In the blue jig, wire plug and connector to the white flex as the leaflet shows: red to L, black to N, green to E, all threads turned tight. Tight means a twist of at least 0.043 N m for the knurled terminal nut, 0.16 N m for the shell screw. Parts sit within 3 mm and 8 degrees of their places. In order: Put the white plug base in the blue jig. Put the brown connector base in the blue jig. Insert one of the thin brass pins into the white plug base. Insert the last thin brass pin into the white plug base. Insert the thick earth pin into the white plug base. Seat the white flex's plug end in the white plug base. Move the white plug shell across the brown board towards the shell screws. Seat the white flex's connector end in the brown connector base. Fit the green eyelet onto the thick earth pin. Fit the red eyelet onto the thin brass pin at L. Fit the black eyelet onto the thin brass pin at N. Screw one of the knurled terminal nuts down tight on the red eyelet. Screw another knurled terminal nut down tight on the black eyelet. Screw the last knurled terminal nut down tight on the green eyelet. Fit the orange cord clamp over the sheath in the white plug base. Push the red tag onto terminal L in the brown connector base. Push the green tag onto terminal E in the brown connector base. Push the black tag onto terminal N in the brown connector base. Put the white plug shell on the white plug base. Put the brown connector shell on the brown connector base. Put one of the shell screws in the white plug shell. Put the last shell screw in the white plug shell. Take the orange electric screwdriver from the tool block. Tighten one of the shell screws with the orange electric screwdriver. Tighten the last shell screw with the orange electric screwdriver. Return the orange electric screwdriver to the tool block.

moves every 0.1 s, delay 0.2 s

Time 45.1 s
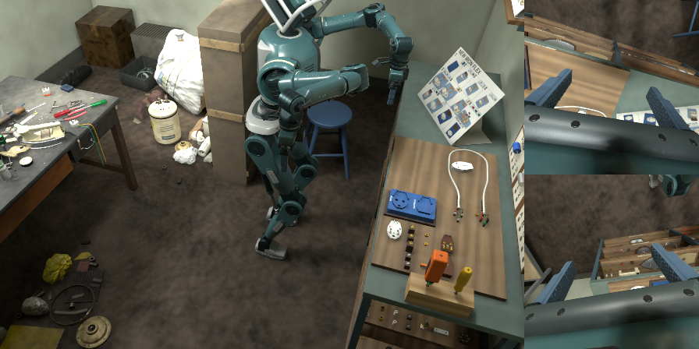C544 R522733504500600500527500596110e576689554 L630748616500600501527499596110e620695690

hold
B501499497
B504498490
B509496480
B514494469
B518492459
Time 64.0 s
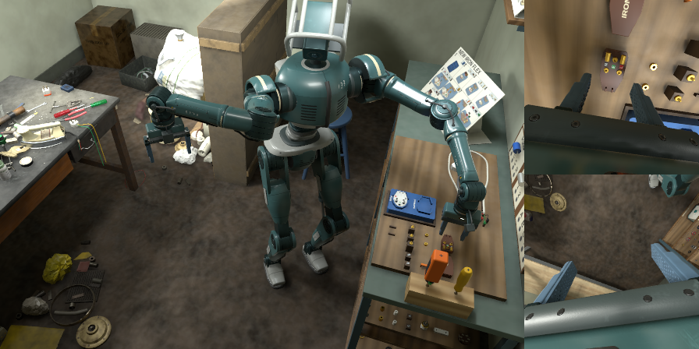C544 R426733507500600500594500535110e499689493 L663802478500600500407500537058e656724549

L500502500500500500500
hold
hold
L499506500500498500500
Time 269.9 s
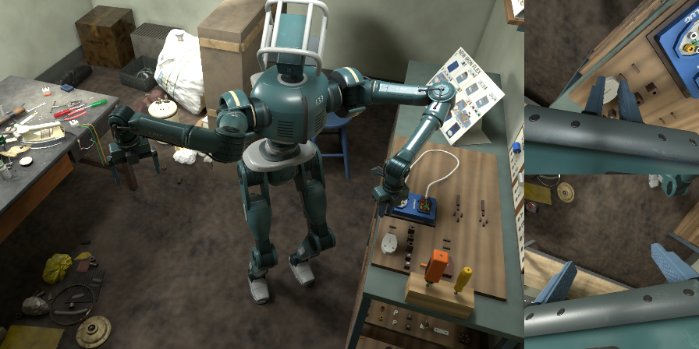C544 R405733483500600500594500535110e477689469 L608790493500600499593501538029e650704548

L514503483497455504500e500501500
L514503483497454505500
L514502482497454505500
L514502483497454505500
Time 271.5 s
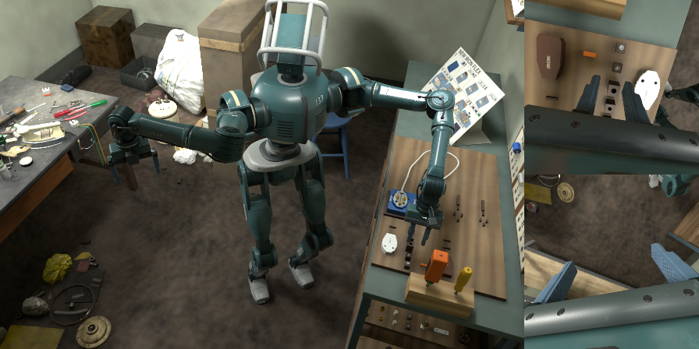C544 R405733483500600500594500535110e477689469 L629794466493597477405500531034e650710546

hold
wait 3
L501500501
hold
hold
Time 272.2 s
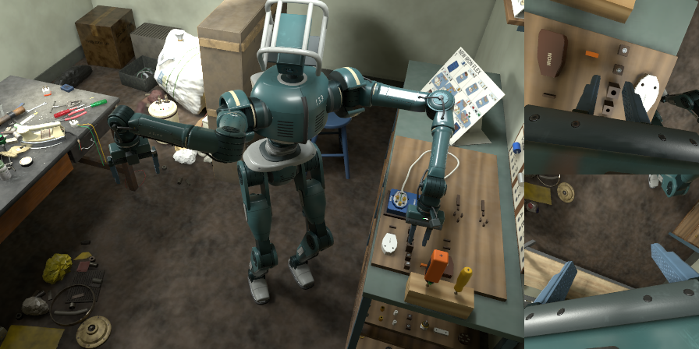C544 R405733483500600500594500535110e477689469 L629794466493597477404500529034e649710546

hold
L504502494
L509505488500501500500
L512510482500502500500
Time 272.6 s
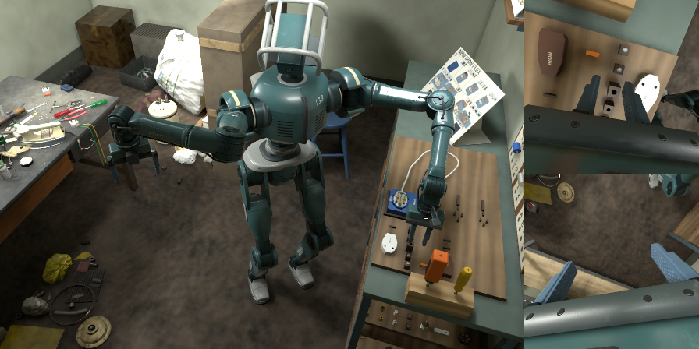C544 R405733483500600500594500535110e477689469 L630794466493597477404500529034e649711545

L513513480500502500500
L512516482500502500500
L509518487
L506515492
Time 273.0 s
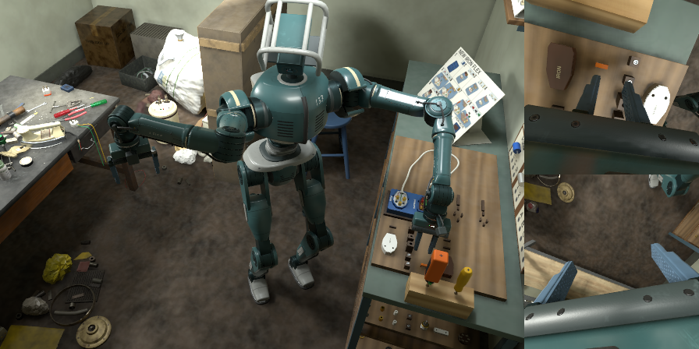C544 R405733483500600500594500535110e477689469 L635799459492597478405500531034e646716539

L504511495
L502506497
hold
hold
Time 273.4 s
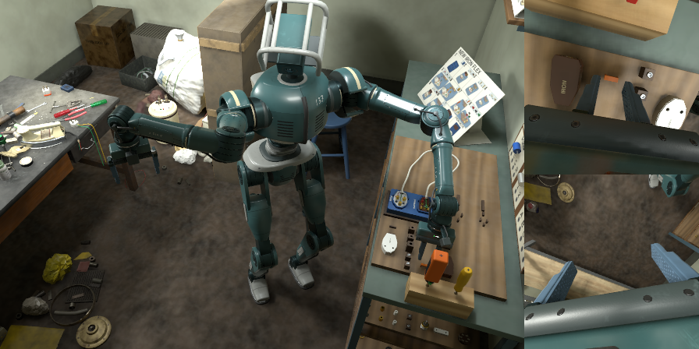C544 R405733483500600500594500535110e477689469 L637805455492597478405500532034e644720536

hold
L499506500
L498512499
L499514499
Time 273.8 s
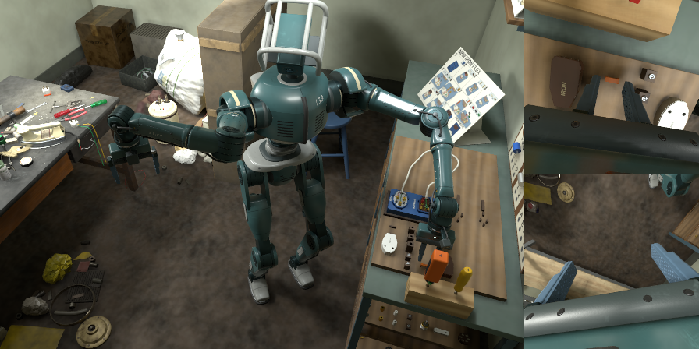C544 R405733483500600500594500535110e477689469 L637806455492597477405500532034e644721536

L500511500
L500506500
hold
hold
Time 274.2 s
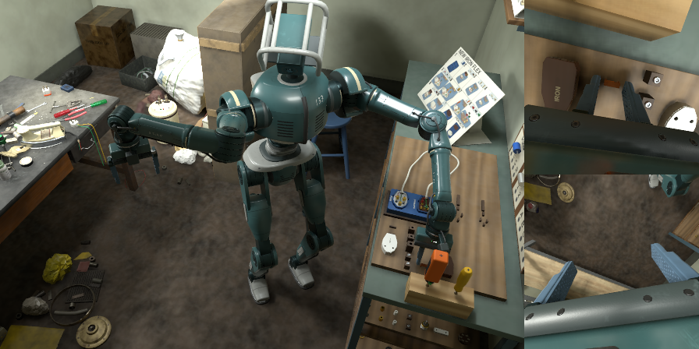C544 R405733483500600500594500535110e477689469 L637810455492597477405500532034e643723535

L500500500500500500467
hold
hold
hold
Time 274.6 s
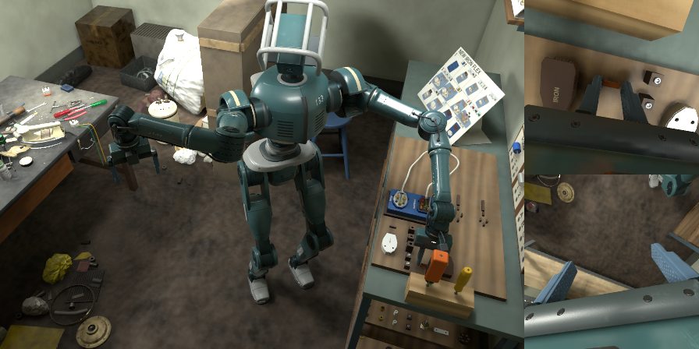C544 R405733483500600500594500535110e477689469 L637810455492597477405500532023e643723535

hold
hold
L500490500
L500479500
Re500501500 L500467502e505478507
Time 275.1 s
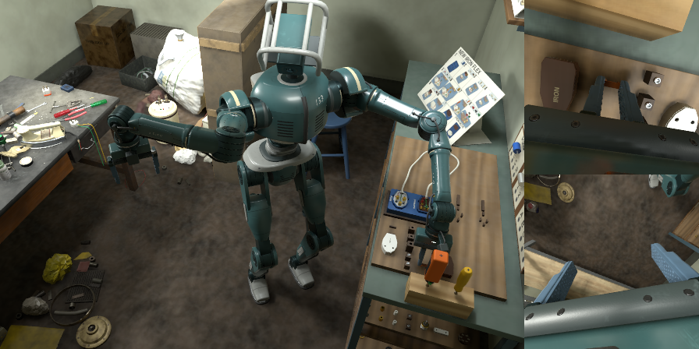C544 R405733483500600500594500535110e477689469 L637809455492597477405500532022e643723535

L499462507
L499466520
L499476534
L500488545
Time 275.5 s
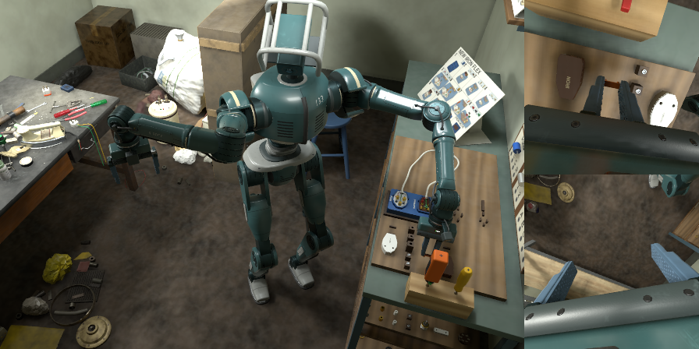C544 R405733483500600500594500535110e477689469 L636793461493597477405500532022e647713541

L499496550500501500500
L498501552
L498501553e515507551
L499501553
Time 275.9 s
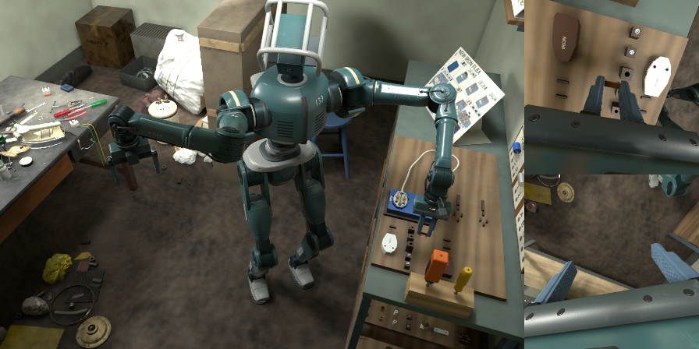C544 R405733483500600500594500535110e477689469 L636791479493597476406501533022e655709560

L499501552
L499501552
L499501553
L499501553501501500500
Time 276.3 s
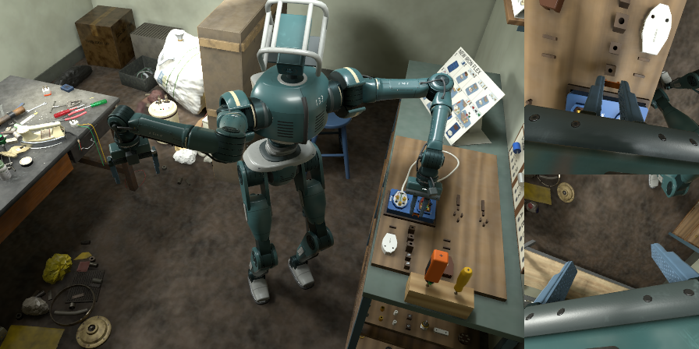C544 R405733483500600500594500535110e477689469 L635791504492597476406500533022e659714583

L499501552
L499501550
L499502546
L500505534
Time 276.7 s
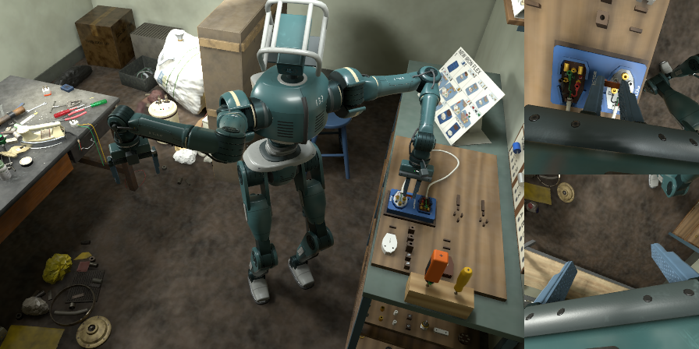C544 R405733483500600500594500535110e477689469 L634791523492597477406500534022e654722608

L500509521
L500511509
L500511503
hold
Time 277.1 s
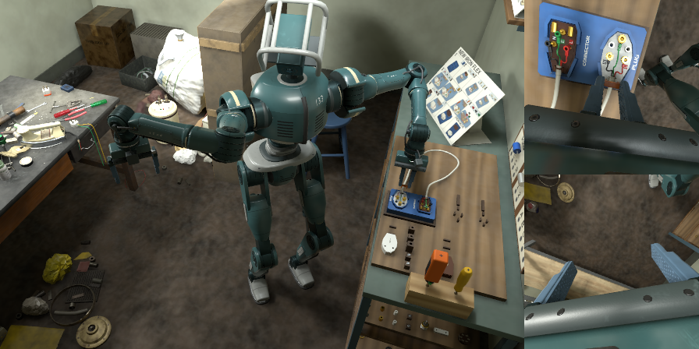C544 R405733483500600500594500535110e477689469 L634795533492597477406500534022e649725619

L500502500
hold
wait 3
L499502499
L498503498
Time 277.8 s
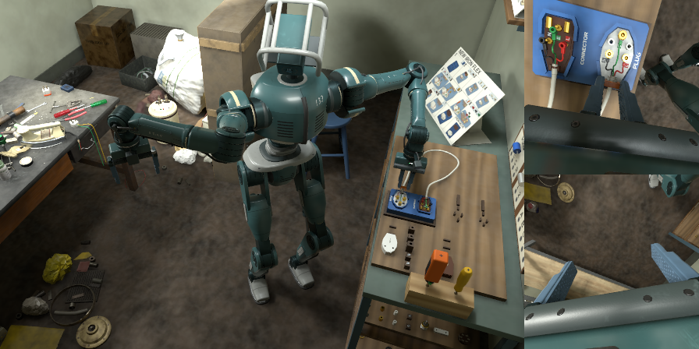C544 R405733483500600500594500535110e477689469 L634796534492597477406500534022e649725618

L499504498
L500505499
L500506500
L500505500e502496496
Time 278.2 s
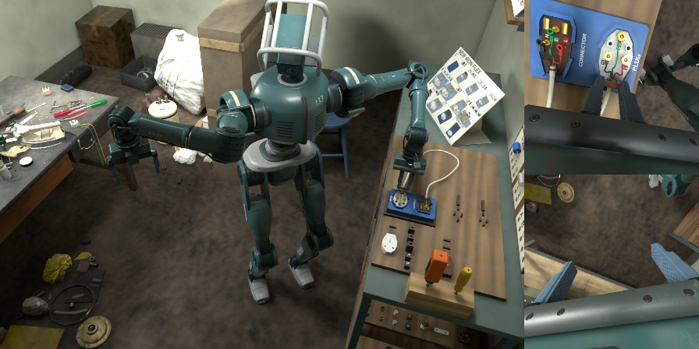C544 R405733483500600500594500535110e477689469 L633798533492597477406500534022e650725617

L500505500
L500505500
L500505500
L500505500
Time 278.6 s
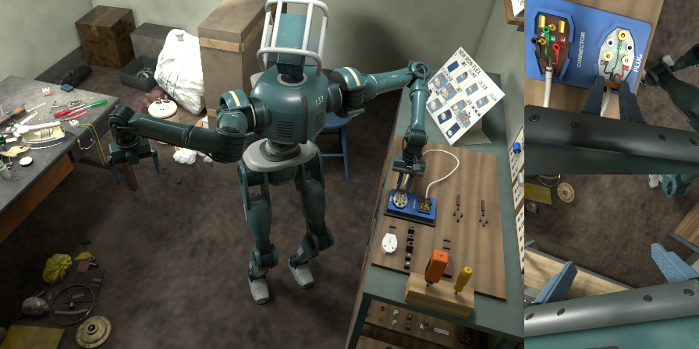C544 R405733483500600500594500535110e477689469 L633800533492597477406500534022e651723616

L500506500
L500508500
hold
L500508500501501500500
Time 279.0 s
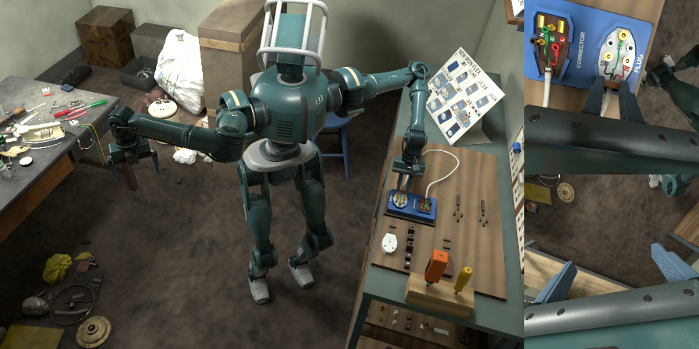C544 R405733483501600500594500535110e477689469 L634800533492597477406500534022e651723615

hold
hold
L500504500
L500501500500500500510
L500500500500500500507
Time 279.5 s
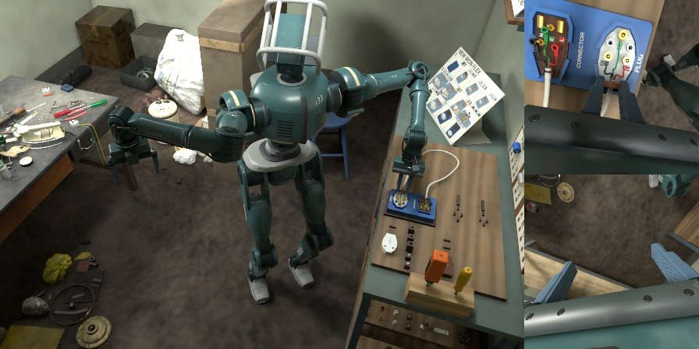C544 R405733483501600500594500535110e477689469 L634800533492597477406501534022e651723615

hold
hold
hold
hold
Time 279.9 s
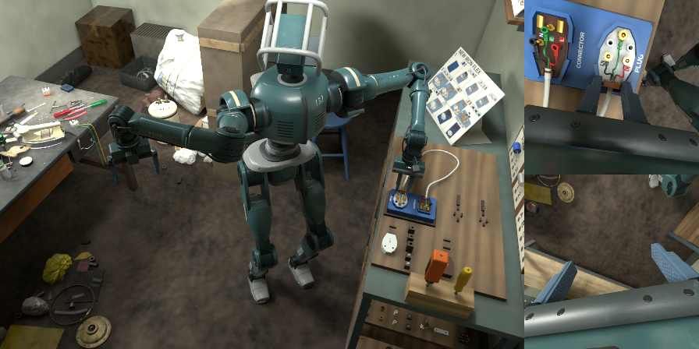C544 R405733483500600500594500535110e477689469 L634800533492597477406500534029e651723615

L500489500
L503480498502500500500
L513483491510499497500
L521493485518498494500
L519499485516498494500
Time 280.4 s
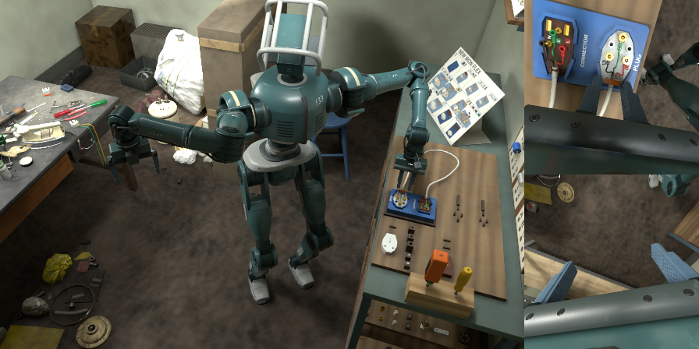C544 R405733483500600500594500535110e477689469 L637795531495599486406500534029e652722613

L512502490510499496483
L505502496505500498500
hold
L500500500
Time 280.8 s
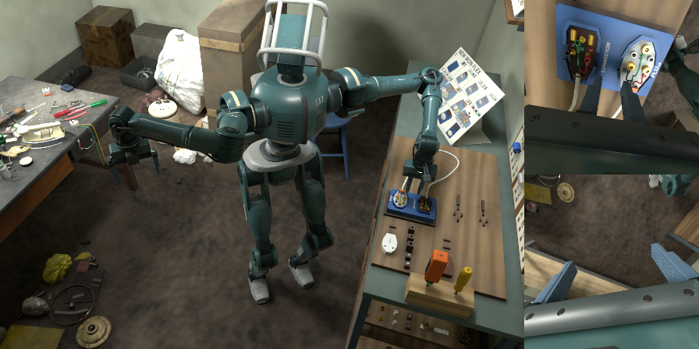C544 R405733483500600500594500535110e477689469 L642795527500600500405500533019e657719598

hold
hold
hold
L505501496500493500500
L509502491500486500500
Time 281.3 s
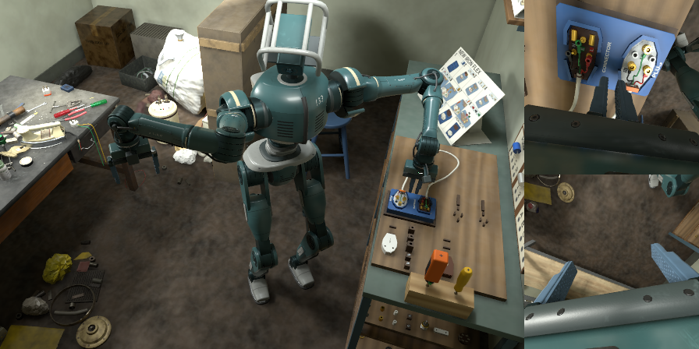C544 R405733483500600500594500535110e477689469 L642795527500600500406500533012e657719598

L513502487500481500500
L514502486500479500500
L512502489499482500500
L508501493499488500500
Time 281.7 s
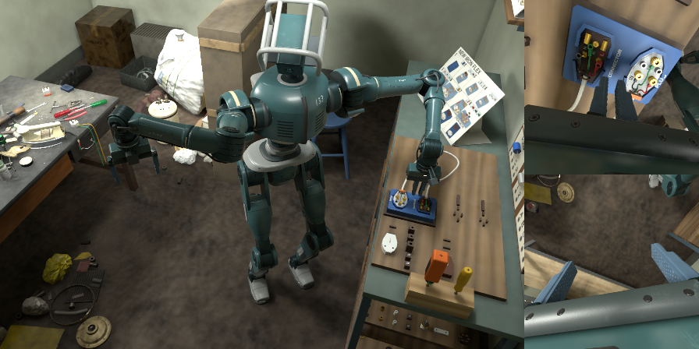C544 R405733483500600500594500535110e477689469 L646796523500600500401500512012e658719593

L504500496500494500500
hold
hold
hold
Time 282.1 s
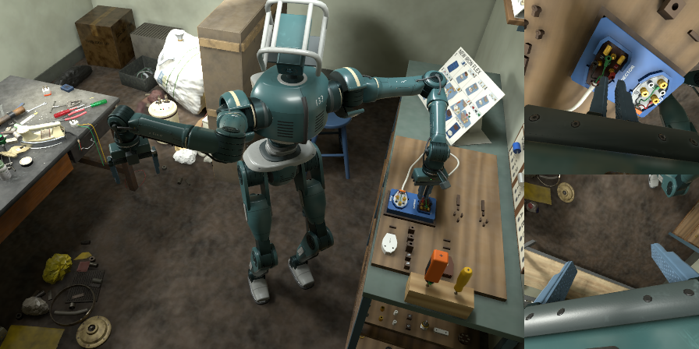C544 R405733483500600500594500535110e477689469 L649796520500600500400500496012e658719591

L501502499500503500500
L501504498500506500500
L501504498500506500500
L501504499
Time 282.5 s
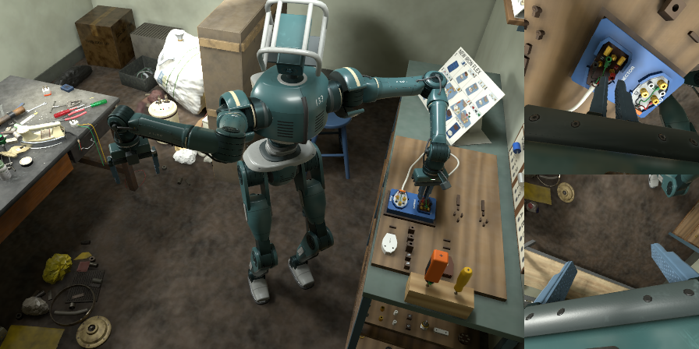C544 R405733483500600500594500535110e477689469 L649797520500600500400500499012e658719591

hold
hold
hold
hold
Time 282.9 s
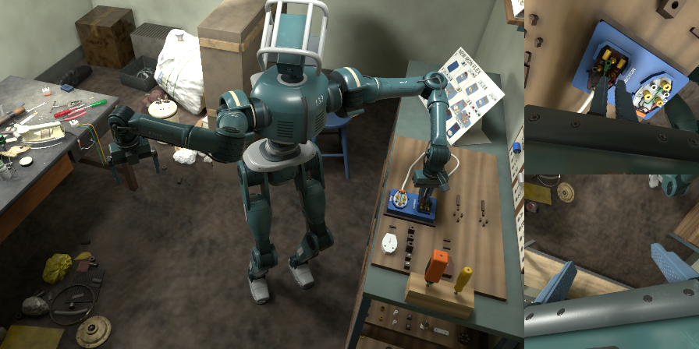C544 R405733483500600500594500535110e477689469 L649798520500600500400500503012e658719590

L500502500
L500504500
L500504500
L500503499
L500504499
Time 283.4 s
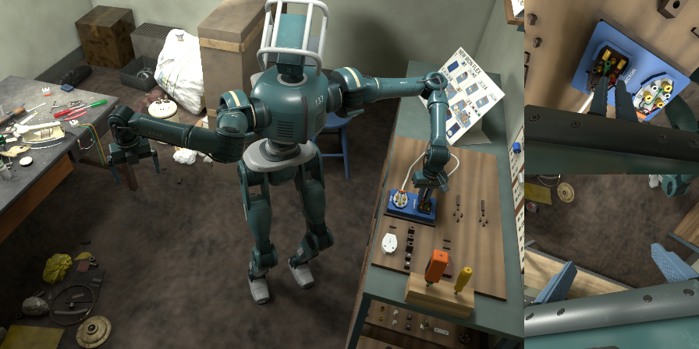C544 R405733483500600500594500535110e477689469 L649799520500600500400500503012e658719590

hold
hold
hold
L499500500500500500488
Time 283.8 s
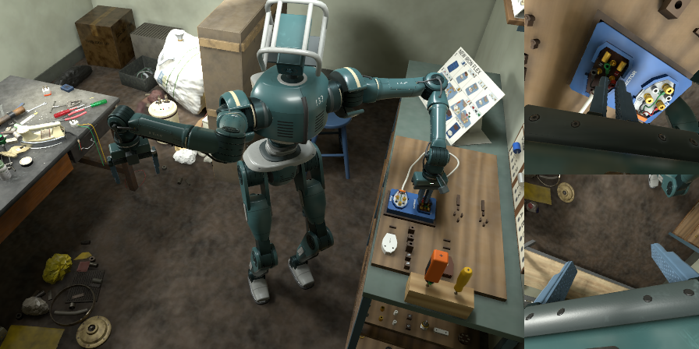C544 R405733483500600500594500535110e477689469 L649800519500600500400500503012e658719589

hold
hold
L500501500
hold
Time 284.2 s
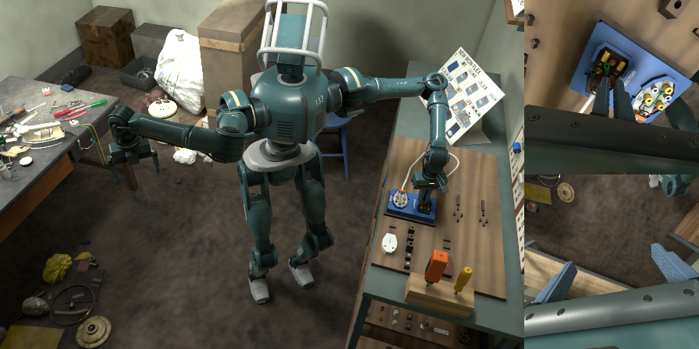C544 R405733483500600500594500535110e477689469 L649800519500600500400500503007e658719589

hold
L500500500
L500496500
L500493500
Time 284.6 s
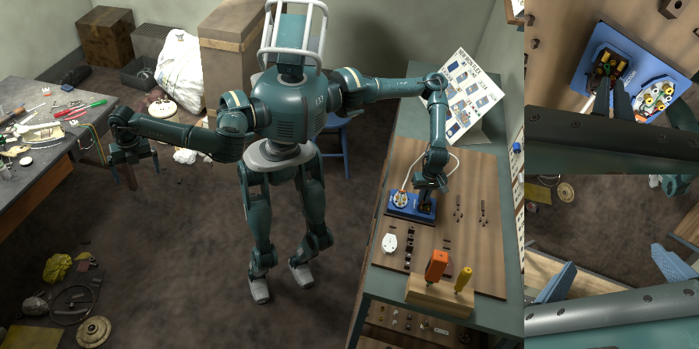C544 R405733483500600500594500535110e477689469 L649800519500600500400500503007e658719589

L500494500500501500500
L500497500500500500500
L500498499500496500500
L500499498500493500500
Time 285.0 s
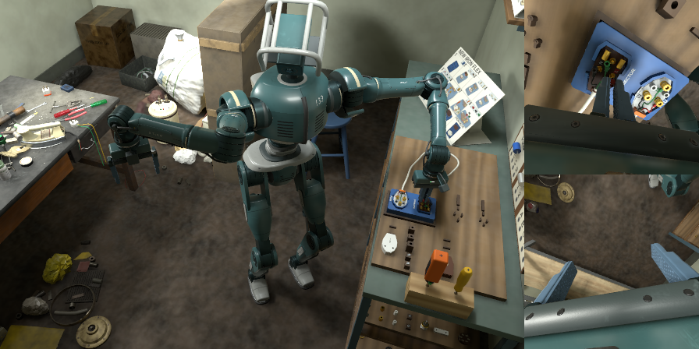C544 R405733483500600500594500535110e477689469 L649798519500600500400500504007e658719590

L500500498500495500500
hold
hold
hold
